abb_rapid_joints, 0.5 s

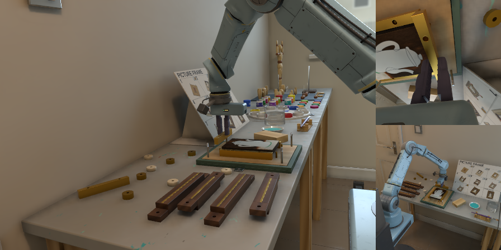R joints -1 39 -36 99 12 61 27, 538 -208 79, 0 0 -100, 100 -1 0, 10. Torso joints 397. Base. Camera 203 691 304, 44 -87 -20, -90 -43 -7
MoveAbsJ [-0.9,38.8,-36.3,99.0,11.8,60.7,27.0], vmax, fine, tool0;
g_MoveTo 10.5;
Set_torso [396.7];
Set_base [0.0,0.0,0.0];

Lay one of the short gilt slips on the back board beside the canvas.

MoveAbsJ [-3.0,36.5,-36.8,103.3,12.3,58.2,28.1], vmax, fine, tool0;
g_MoveTo 0.0;
Set_base [0.0,-0.2,0.0];
